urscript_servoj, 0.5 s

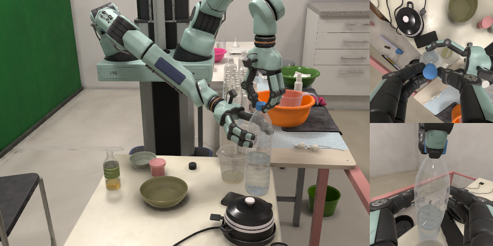R joints -21 93 29 71 9 -46 53, 682 423 205, 67 70 -26, 72 -69 0, 68, tips 0 -45 175, 15 46 178, -15 45 178. L joints 13 42 -1 70 -42 76 23, 683 428 311, 0 0 -100, -65 -76 0, 20, tips 0 22 176, 15 -23 178, -15 -18 177. Torso joints 451. Camera 1835 325 737, -91 -11 -39, -11 99 -3
servoj([-0.3683, 1.6196, 0.5103, 1.2458, 0.1522, -0.8031, 0.9306]) # right
rq_move(141) # right
set_thumb([0.000, -0.045, 0.175]) # right
set_index([0.015, 0.046, 0.178]) # right
set_middle([-0.015, 0.045, 0.178]) # right
servoj([0.2303, 0.7323, -0.0155, 1.2222, -0.7388, 1.3259, 0.4047]) # left
rq_move(222) # left
set_thumb([0.000, 0.022, 0.176]) # left
set_index([0.015, -0.023, 0.178]) # left
set_middle([-0.015, -0.018, 0.177]) # left
set_torso([0.451])

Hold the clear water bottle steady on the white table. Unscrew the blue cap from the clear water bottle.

servoj([-0.3675, 1.6190, 0.5110, 1.2492, 0.1550, -0.8078, 0.9316]) # right
rq_move(165) # right
set_thumb([0.000, -0.011, 0.166]) # right
set_index([0.015, 0.017, 0.172]) # right
set_middle([-0.015, 0.014, 0.171]) # right
servoj([0.1225, 0.7400, -0.1993, 1.2190, -0.5950, 1.3051, 1.2310]) # left
rq_move(247) # left
set_thumb([0.000, -0.011, 0.159]) # left
set_index([0.015, 0.007, 0.165]) # left
set_middle([-0.015, 0.006, 0.167]) # left
